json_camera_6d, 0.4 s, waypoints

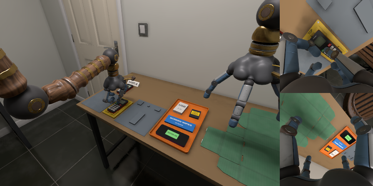R 349 39 494, 5 85 53, -78 -30 55, 195, tips 0 -110 179, 109 0 179, 0 109 179, -109 0 179. L -138 50 884, 5 84 53, 81 28 -52, 15, tips 0 0 179, 34 0 132, 0 -34 132, -34 0 132. Base. Camera 1358, -5 -85 -53
{"right": {"position": [0.349, 0.039, 0.494], "rotation": [-0.626, 0.440, -0.643, -0.778, -0.303, 0.550], "gripper": 0.195, "thumb": [0.000, -0.110, 0.179], "index": [0.109, 0.000, 0.179], "middle": [0.000, 0.109, 0.179], "ring": [-0.109, 0.000, 0.179]}, "left": {"position": [-0.138, 0.050, 0.884], "rotation": [0.586, -0.457, 0.669, 0.809, 0.278, -0.518], "gripper": 0.015, "thumb": [0.000, 0.000, 0.179], "index": [0.034, 0.000, 0.132], "middle": [0.000, -0.034, 0.132], "ring": [-0.034, 0.000, 0.132]}, "base": [0.000, 0.000, 0.000]}

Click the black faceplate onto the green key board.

{"right": {"position": [0.350, 0.040, 0.494], "rotation": [-0.626, 0.440, -0.644, -0.778, -0.302, 0.551], "gripper": 0.195, "thumb": [0.000, -0.110, 0.179], "index": [0.109, 0.000, 0.179], "middle": [0.000, 0.109, 0.179], "ring": [-0.109, 0.000, 0.179]}, "left": {"position": [-0.137, 0.066, 0.894], "rotation": [0.586, -0.458, 0.668, 0.808, 0.279, -0.518], "gripper": 0.015, "thumb": [0.000, 0.000, 0.179], "index": [0.034, 0.000, 0.133], "middle": [0.000, -0.035, 0.132], "ring": [-0.034, 0.000, 0.132]}, "base": [0.000, 0.000, 0.000]}
